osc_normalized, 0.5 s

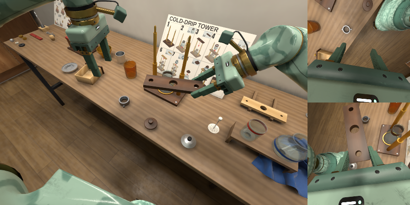R 487 9 1027, -11 69 -72, 99 16 0, 52. L 431 296 1079, 0 -3 -100, -99 -16 1, 69. Base. Camera 153 26 1330, 59 22 -78, 35 -94 0

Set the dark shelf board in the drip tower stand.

[0.214, 0.458, 0.266, 0.006, 0.004, -0.174, 0.25, -0.005, 0.001, -0.001, 0.000, 0.000, 0.000, -0.26, 0.000, 0.000, 0.000]
